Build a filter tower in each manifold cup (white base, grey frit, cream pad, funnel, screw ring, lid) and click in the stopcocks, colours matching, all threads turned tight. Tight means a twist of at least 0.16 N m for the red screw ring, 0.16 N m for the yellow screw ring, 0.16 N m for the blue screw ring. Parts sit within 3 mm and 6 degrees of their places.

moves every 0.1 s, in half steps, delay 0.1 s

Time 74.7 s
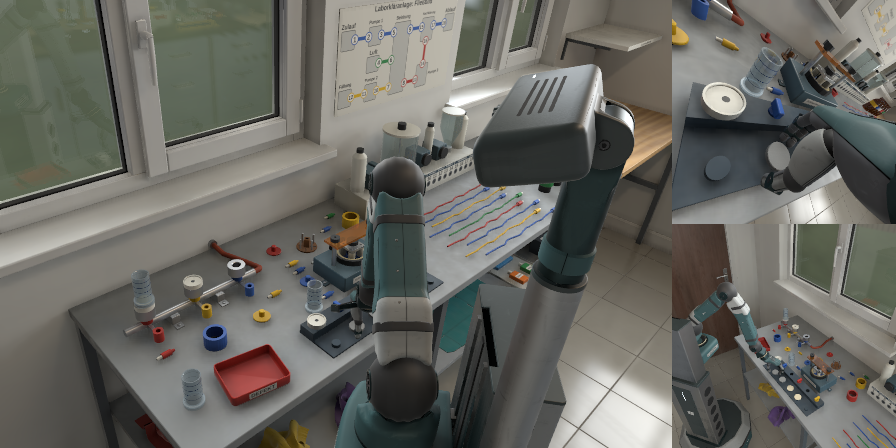C531 R527747526500600499495501600056t515511625i521582626m504582626e534611468

hold
hold
Rt500511500i500488500m500488500
R501500498
Rt500511500i500488500m500488500
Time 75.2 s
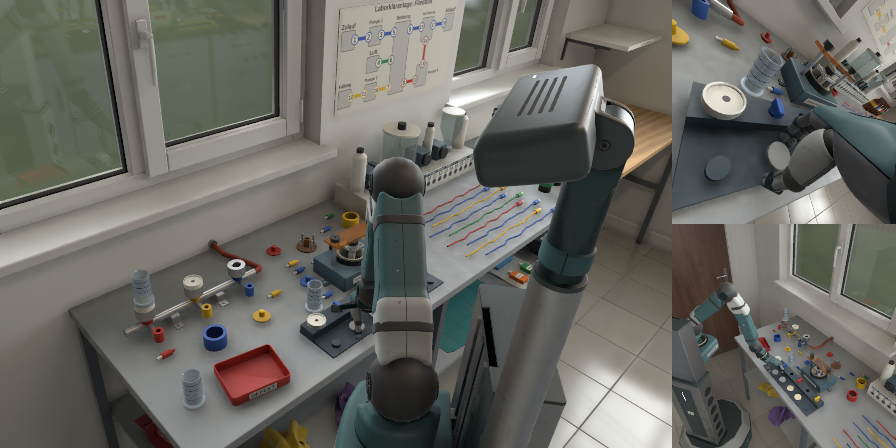C531 R527747526500600499495501600050t515514625i521579626m504579626e534611468

Rt500501500i500497500
Rt500502499i500498499m500499499
Rt500508498i500496498
Rt501512498i500494499m500499499
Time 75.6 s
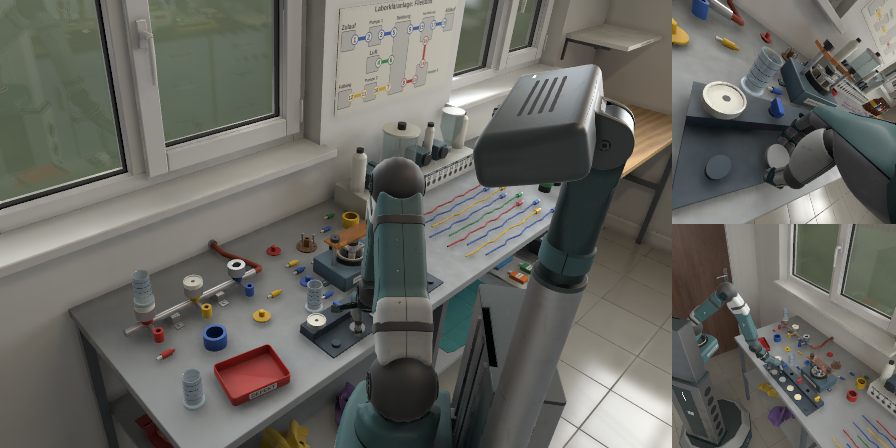C531 R527747526500600499495501600037t515518625i521571626m504570626e534611468

Ri500494499m500497499
R500488500t501511498i500493499m500495499
R500466500i500492498
R495444502
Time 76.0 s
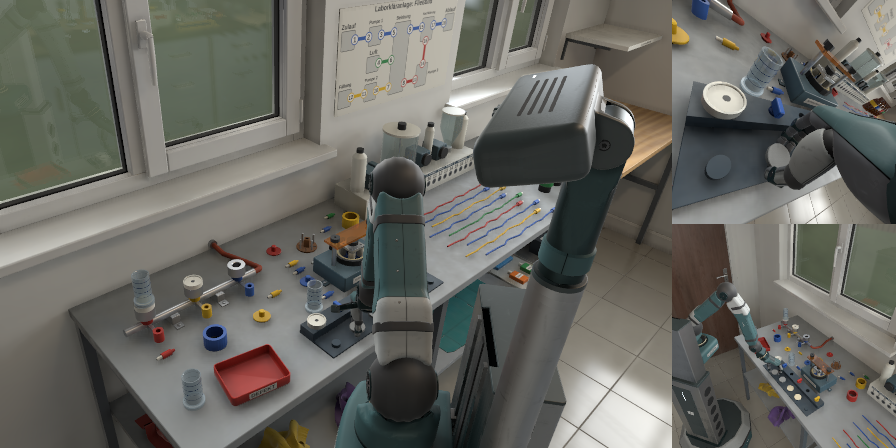C531 R527745526500600499495501600035t515520624i521571625m504571625e534609466

R486430502500496500500
R464434507500490500500
R433450511500484500500
R407466514500480500500
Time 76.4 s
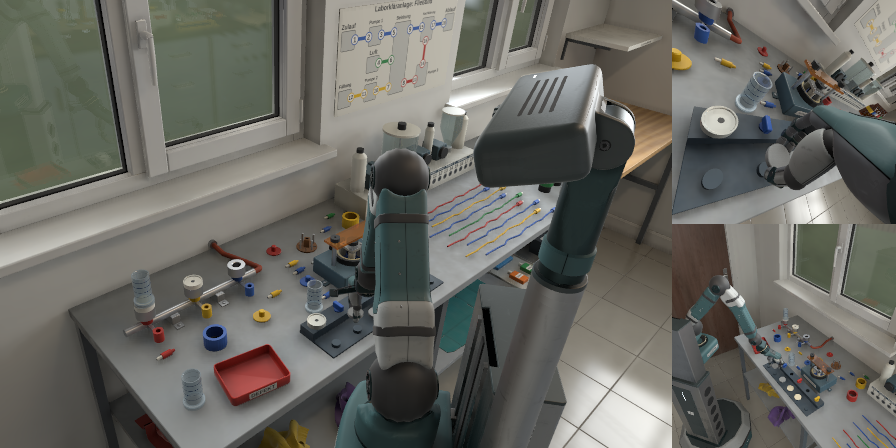C531 R522732527500600500491500600035t515520624i521570625m504570625e531601457

R392472519500478500500
R386474518500476500500
R384474517500476500500
R382476516500478500500
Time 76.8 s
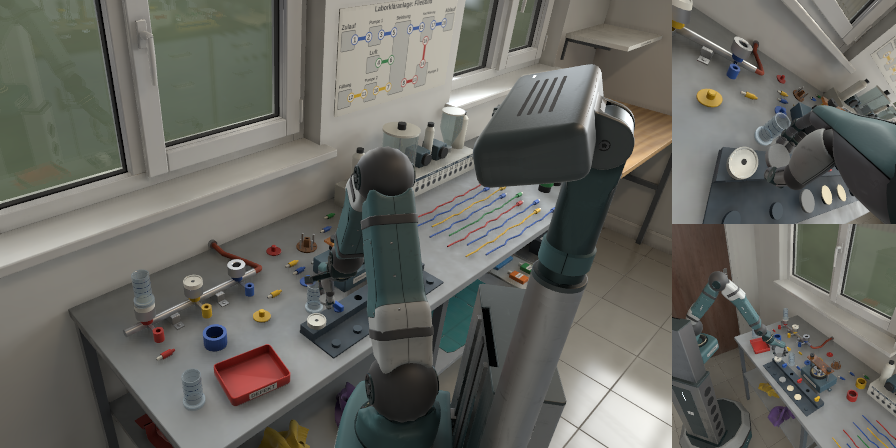C531 R504727530500600500477500597035t515520624i521570625m504570625e525601455

R381478515499478502500
R380482517501480503500
R382486518502480501500
R382490516500480500500
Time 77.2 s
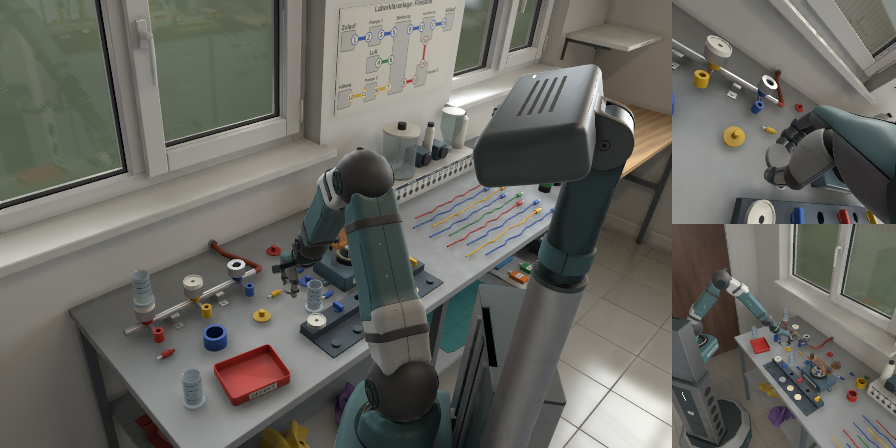C531 R480722534500600500462500592035t515520624i521570625m504570625e516603455

R382490516500482500500
R382490516501484503500
R382490516501484503500
R381490515500484500500
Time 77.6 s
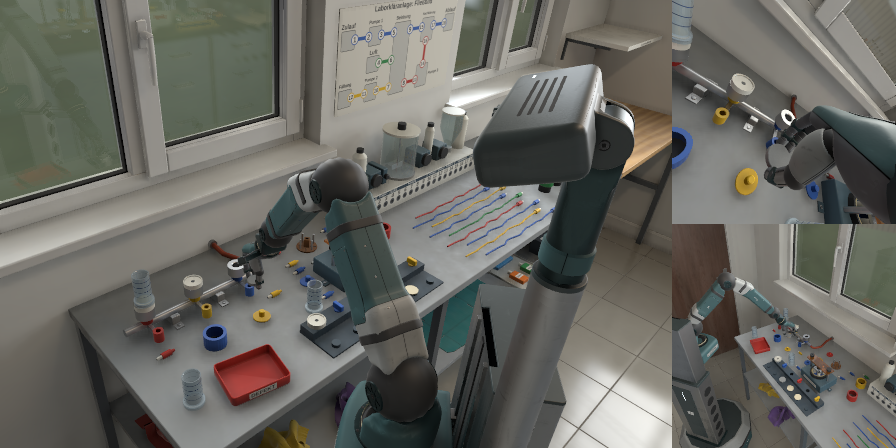C531 R453720538500600500448500586035t515520624i521570625m504570625e504611459

R382490516500484500500
R385490515502486501500
R391490516501488503500
R408502513501490503500
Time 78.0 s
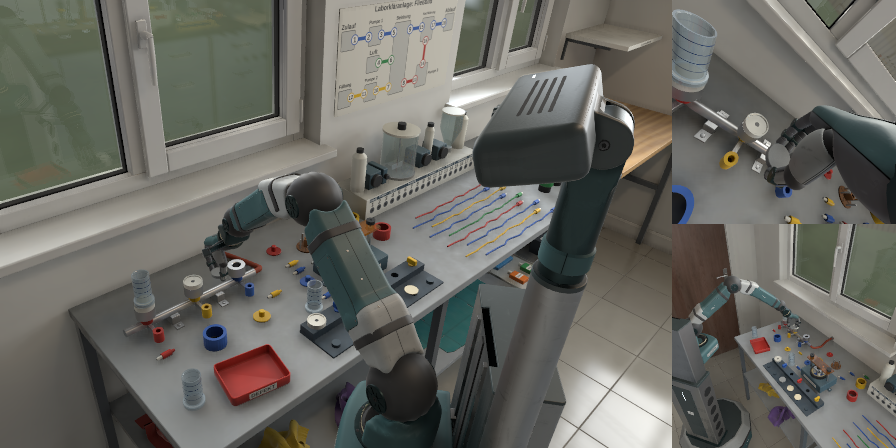C531 R432718541501600500440501580035t515520624i521570625m504570625e496618461

R434522509
R461530504502496501500
R484522501
R496510500
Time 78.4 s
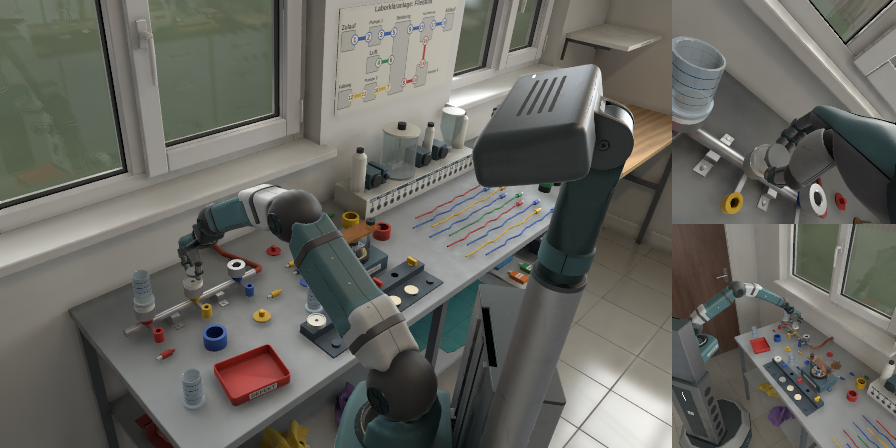C531 R417721544500600500436500577035t515520624i521570625m504570625e489628464

hold
hold
R500500500500500500500
R500500500
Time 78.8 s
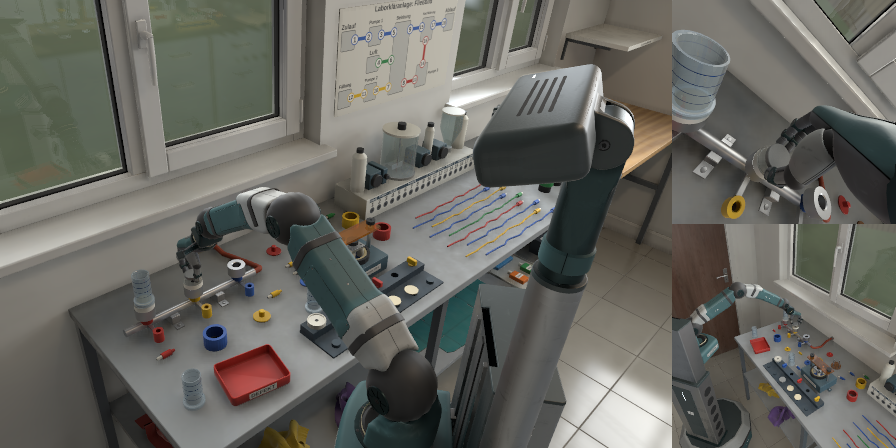C531 R417722544500600500436500577035t515520624i521570625m504570625e488629464

R500506500
R498514499
R498516499
R498512499
R501506498
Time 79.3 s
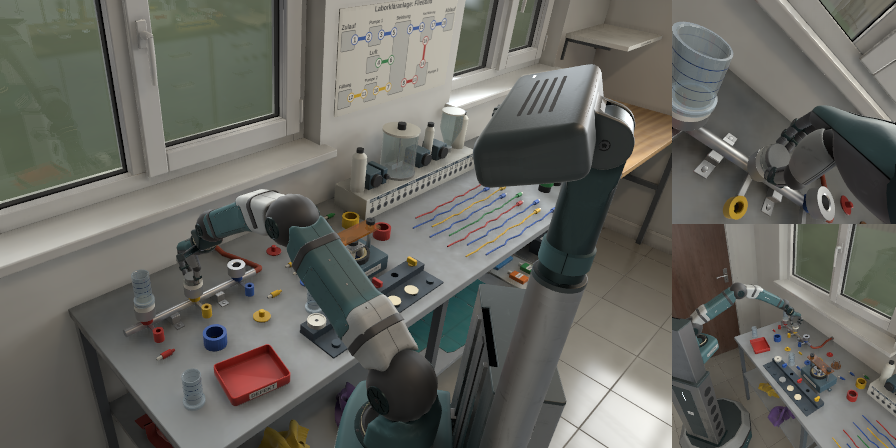C531 R417725544500600500436500577035t515520624i521570625m504570625e488630464

hold
hold
R500502500
hold
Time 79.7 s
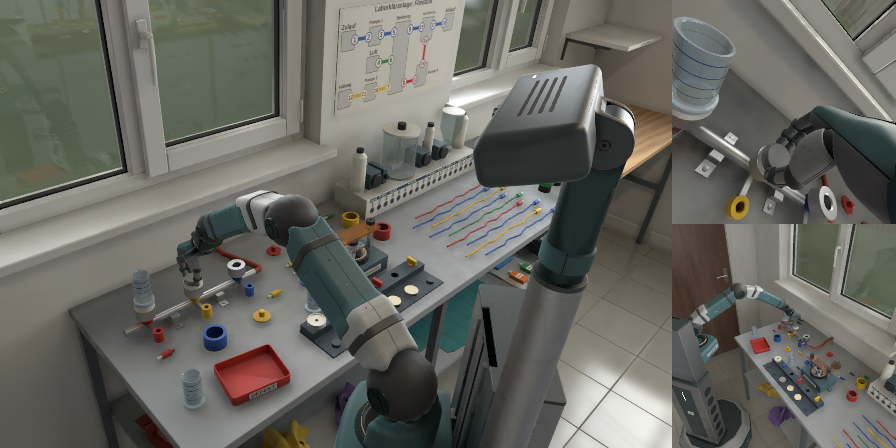C531 R417725543500600500436500577035t515520624i521570625m504570625e488630464

hold
R500502500t502508499i499495499m501497499
R500504500t501503500i500498500m500499500
Rt500499500i500501500m500501500
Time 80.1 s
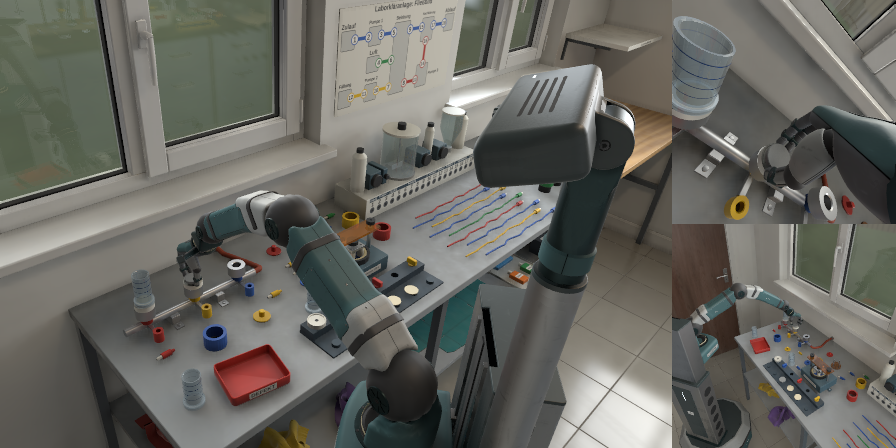C531 R417726543500600500436500577036t516519624i521570625m504570625e488630464

Rt499497500i500503500m500504500
R500504500t499496500i500505500m500506501
Rt499493500i500509500m500512501
Rt500496500i500507500m500513501
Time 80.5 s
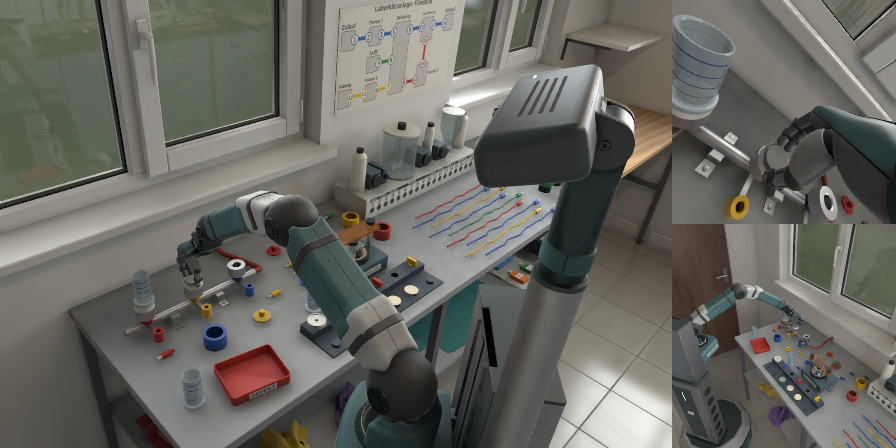C531 R417726543500600500436500577043t515516625i521574625m504572625e488630464

Rt500499500m500509500
Rm500501500
Rm500497500
hold
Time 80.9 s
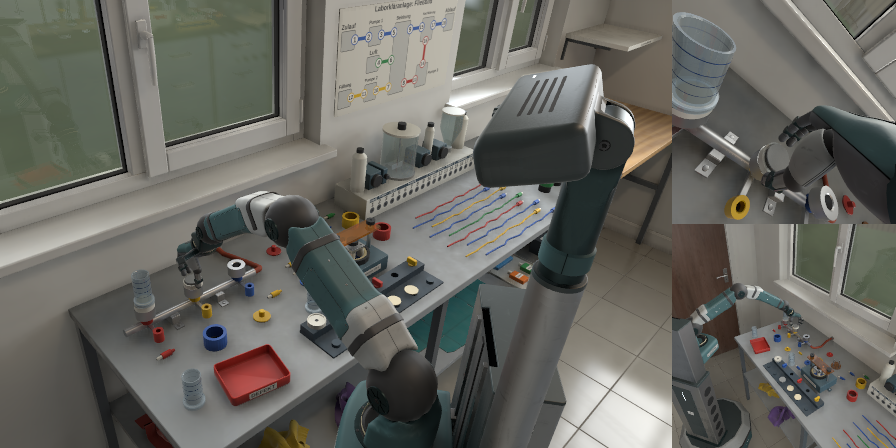C531 R417726543500600500436500577053t515513625i521580625m504583625e488631465

hold
hold
R500480500
R504458500
R520446496500502500500
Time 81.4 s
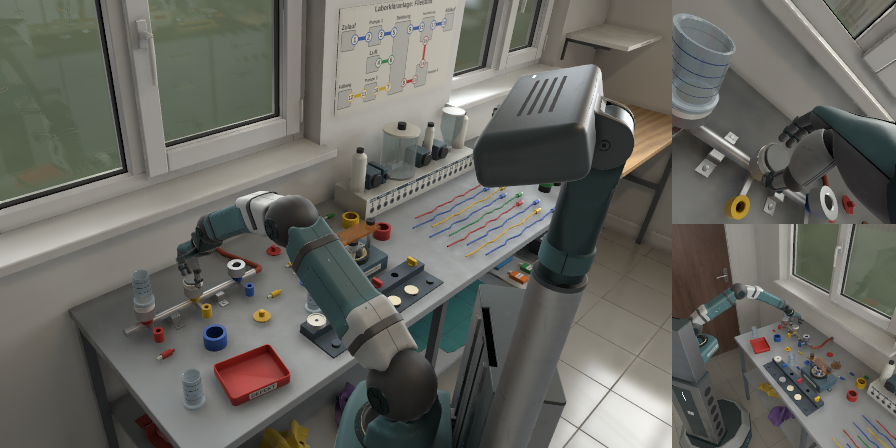C531 R417725543500600500436500577052t515513625i521580625m504581626e488630464

R541450492500504500500
R569470488500508500500
R592492487500510500500
R605506487498514499500
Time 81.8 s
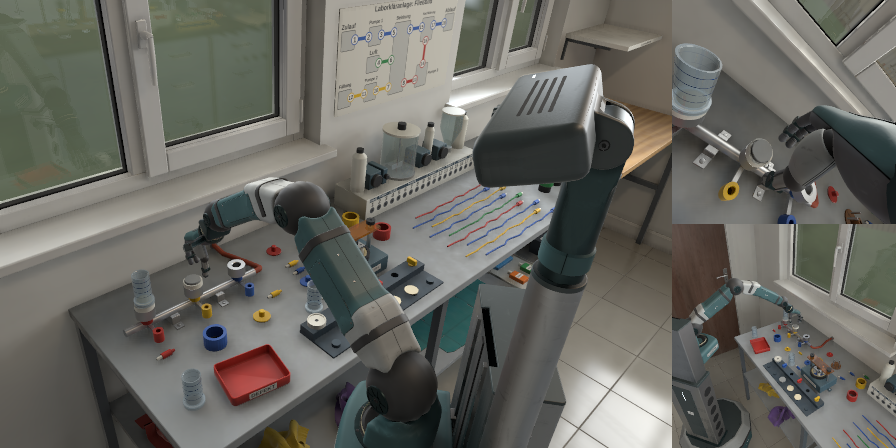C531 R425716542500600500438499579052t515513625i521580625m504581626e493620461

R612510490498514499500
R616512492498516499500
R617512495500516500500
R615512498500518500500
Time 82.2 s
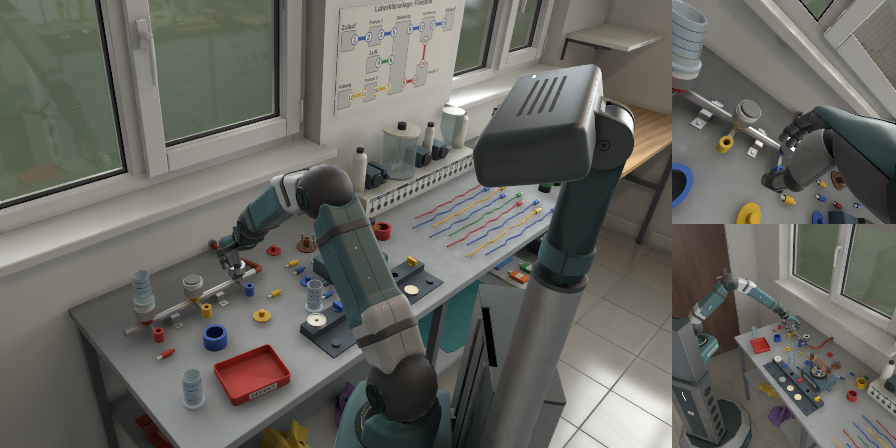C531 R447717540500600500447500585052t515513625i521580625m504581626e503611458

R616512503498518499500
R616512505498520499500
R617512508499520497500
R618510511501520498500
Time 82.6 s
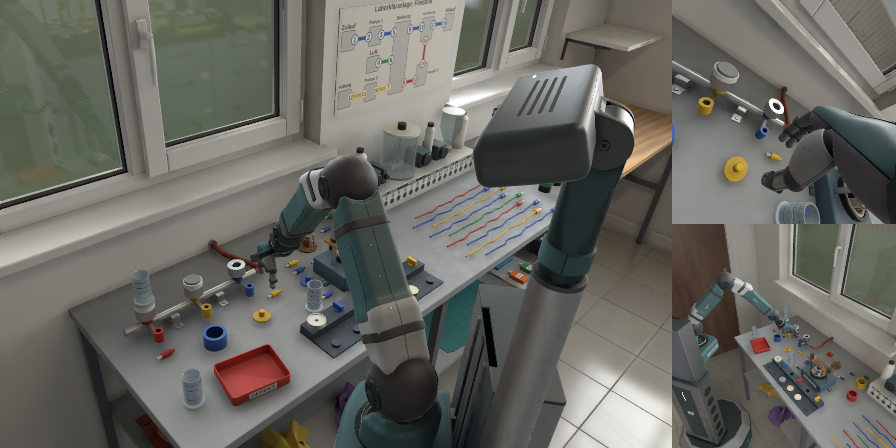C531 R471720540499600500459500591052t515513625i521580625m504581626e513606458

R617510514500522500500
R615512518500522500500
R616516521498522499500
R617516523498522499500
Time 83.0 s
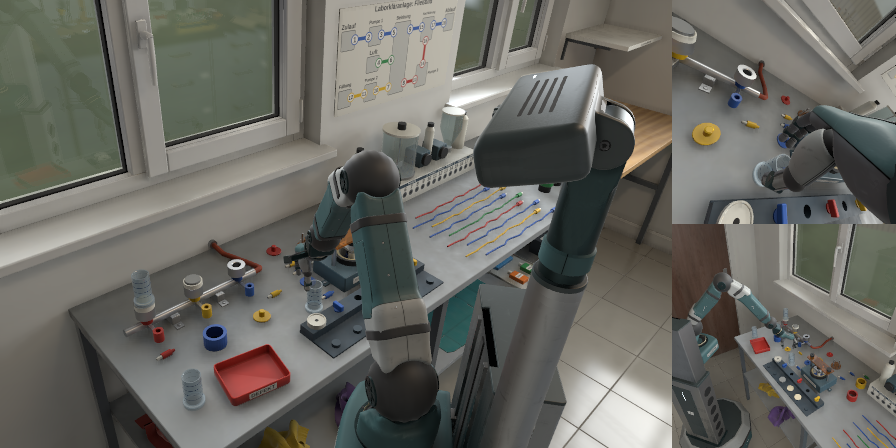C531 R494722542499600500473500596052t515513625i521580625m504581626e522604459

R616516525500522500500
R615516527501522498500
R615516531500522500500
R614516535500522500500
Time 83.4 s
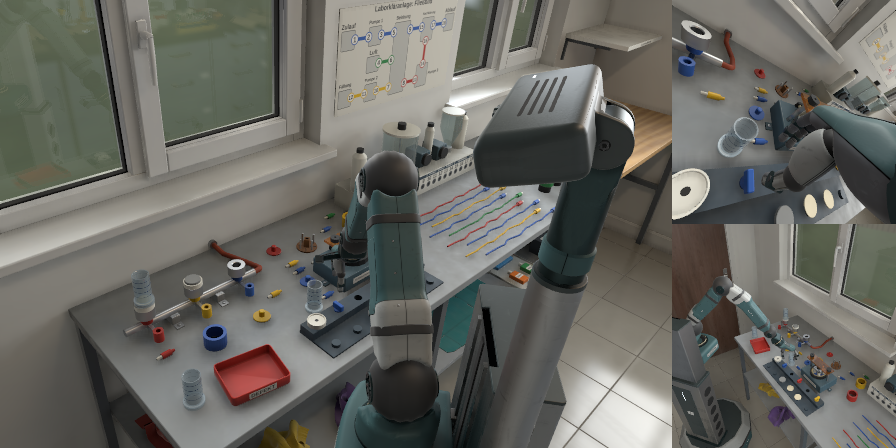C531 R517725547500600500489500599052t515513625i521580625m504581626e530606462

R613516537500522500500
R612516539501520498500
R610516542501520498500
R608516543501518498500
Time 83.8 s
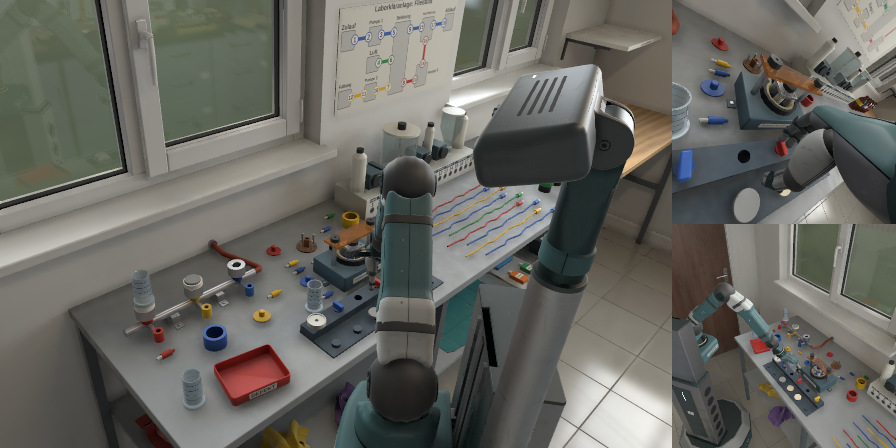C531 R540729555500600499505501600052t515513625i521580625m504581626e539610468

R605516544500518500500
R596518544501516498500
R584522539503512499500
R554534525503508499500
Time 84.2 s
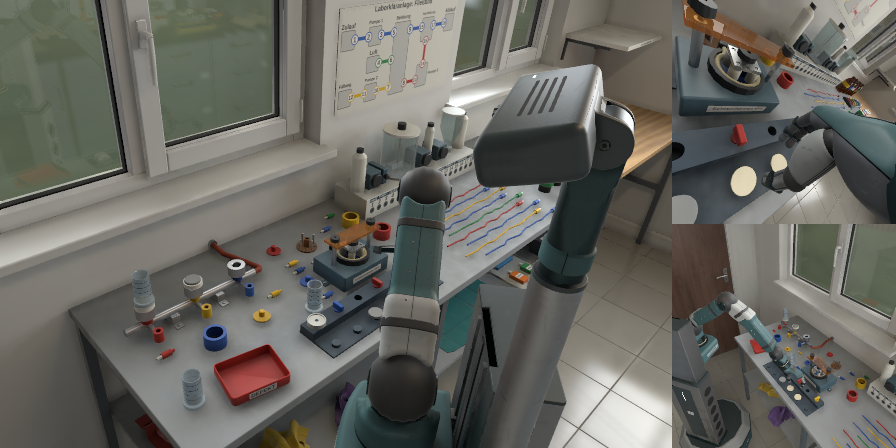C531 R561732564500600499518501598052t515513625i521580625m504581626e548618473

R530544512
R512536503500502500500
R504520502
R502506501
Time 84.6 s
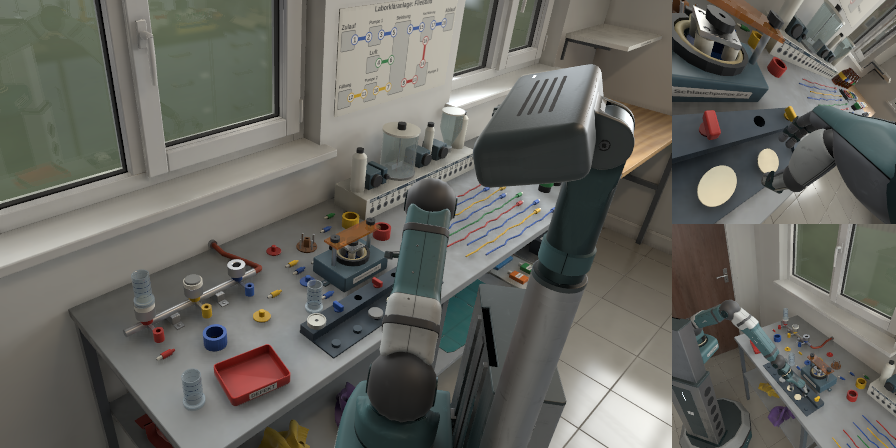C531 R568740568500600500522500598052t515513625i521580625m504581626e552626478

hold
hold
hold
R499510497
R499522497
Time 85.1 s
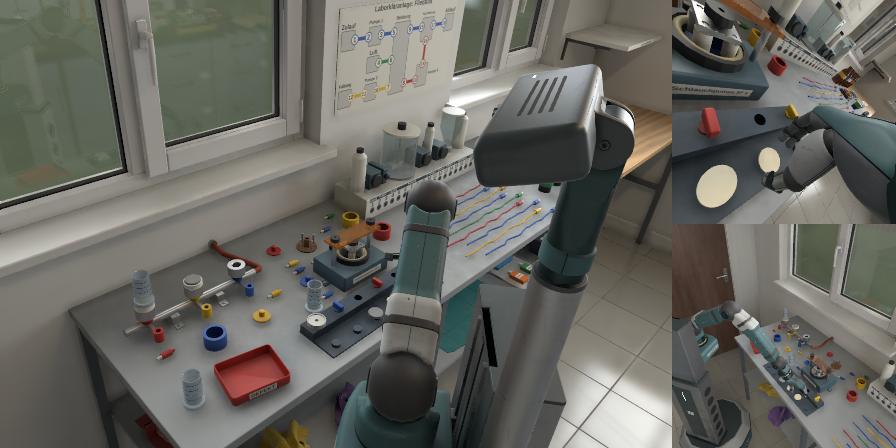C531 R568741568500600500522500598052t515513625i521580625m504581626e552626478

R498530499
R500530500
R500522500
R500510500
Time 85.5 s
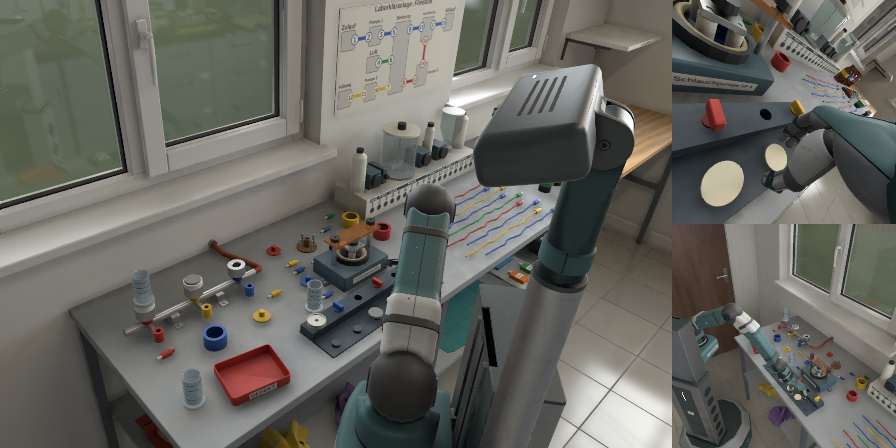C531 R568746568500600500522500598052t515513625i521580625m504581626e553630480

R500502500
hold
hold
Rt500512500i500488500m500488500
hold
